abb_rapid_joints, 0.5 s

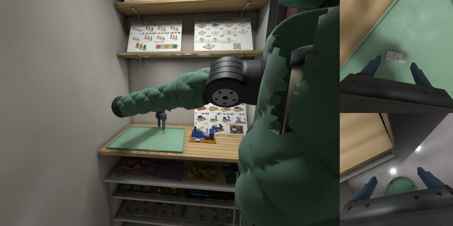R joints 60 39 -99 144 -146 98 -76, 423 -61 24, 34 0 -94, 0 -100 0, 110. L joints 41 71 -45 82 76 -86 -39, 729 736 55, 0 0 -100, -70 -72 0, 80. Torso joints 759. Base. Camera -505 241 472, 92 31 -22, 32 -95 0
T_ROB_R: MoveAbsJ [59.7,38.8,-98.9,143.6,-146.3,98.1,-76.2], vmax, fine, tool0;
T_ROB_R: g_MoveTo 110.0;
T_ROB_L: MoveAbsJ [41.2,71.0,-44.9,82.1,76.0,-85.7,-38.7], vmax, fine, tool0;
T_ROB_L: g_MoveTo 80.2;
Set_torso [758.7];
Set_base [0.0,0.0,0.0];

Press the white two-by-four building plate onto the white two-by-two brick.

T_ROB_L: MoveAbsJ [39.5,69.7,-45.4,80.6,75.1,-83.2,-39.1], vmax, fine, tool0;
